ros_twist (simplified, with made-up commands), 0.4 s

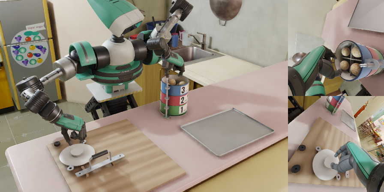R 495 -410 79, -1 1 -100, 21 98 1, 12, tips 15 27 125, 15 66 125, 6 43 74, -10 40 66, -22 39 60. L 365 137 178, -40 16 -90, -34 -94 -1, 26, tips 15 -19 124, 14 -75 125, 6 -43 71, -10 -40 63, -22 -40 57. Base. Camera 1362 -645 701, -76 47 -45, 53 85 -1

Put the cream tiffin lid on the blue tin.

right_twist: {linear: {x: 0.000, y: 0.000, z: 0.000}, angular: {x: 0.00, y: 0.00, z: 0.00}}
right_gripper: {position: 0.012}
right_thumb: {thumb_x: 0.000, thumb_y: 0.000, thumb_z: 0.000}
right_index: {index_x: 0.000, index_y: 0.000, index_z: 0.000}
right_middle: {middle_x: 0.000, middle_y: 0.000, middle_z: 0.000}
right_ring: {ring_x: 0.000, ring_y: 0.000, ring_z: 0.000}
right_little: {little_x: 0.000, little_y: 0.000, little_z: 0.000}
left_twist: {linear: {x: 0.039, y: 0.056, z: 0.063}, angular: {x: -0.11, y: -0.13, z: -0.67}}
left_gripper: {position: 0.025}
left_thumb: {thumb_x: 0.000, thumb_y: 0.000, thumb_z: 0.000}
left_index: {index_x: 0.003, index_y: 0.002, index_z: -0.001}
left_middle: {middle_x: 0.000, middle_y: 0.000, middle_z: 0.003}
left_ring: {ring_x: 0.000, ring_y: 0.000, ring_z: 0.002}
left_little: {little_x: 0.000, little_y: 0.000, little_z: 0.000}
cmd_vel: {linear: {x: 0.000, y: 0.000}, angular: {z: 0.000}}
